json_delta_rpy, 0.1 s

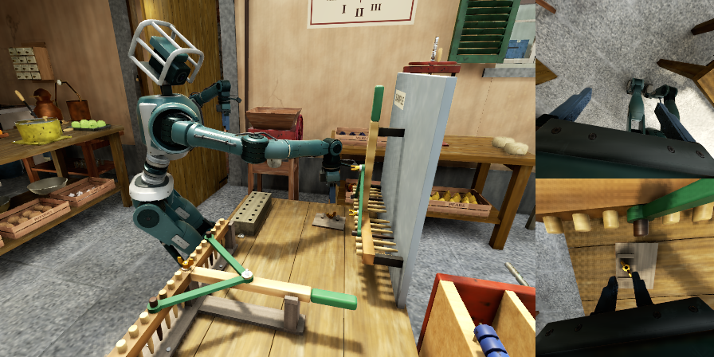R 609 -386 95, 8 -4 -100, -38 -93 0, 26. L 298 280 278, 0 0 -100, 0 -100 0, 110. Base. Camera 93 -1266 571, 26 89 -37, 96 -28 -1

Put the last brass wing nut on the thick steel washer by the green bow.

{"right": {"position": {"x": 0.1, "y": 0.3, "z": -9.7}, "rotation": {"roll": -0.2, "pitch": -0.1, "yaw": 0.4}}}
